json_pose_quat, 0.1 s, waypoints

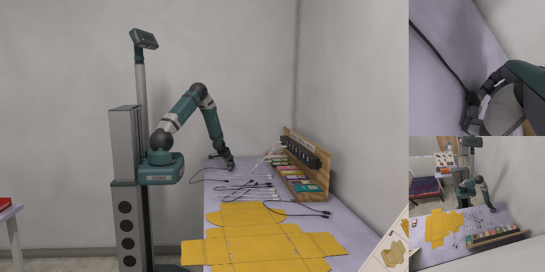R 434 409 -2, 31 -8 -95, 34 94 3, 5, tips 19 32 106, 18 60 108, 6 45 62. Base. Camera 285 -1303 580, -2 98 -20, 100 1 -3
{"arm": {"position": [0.434, 0.409, -0.002], "rotation": [0.164, 0.171, 0.971, -0.013], "gripper": 0.005, "thumb": [0.019, 0.032, 0.106], "index": [0.018, 0.060, 0.108], "middle": [0.006, 0.045, 0.062]}, "base": [0.000, 0.000, 0.000]}

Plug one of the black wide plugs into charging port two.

{"arm": {"position": [0.439, 0.411, 0.001], "rotation": [0.402, -0.021, 0.915, 0.022], "gripper": 0.000, "thumb": [0.018, 0.040, 0.102], "index": [0.020, 0.050, 0.102], "middle": [0.006, 0.044, 0.063]}}
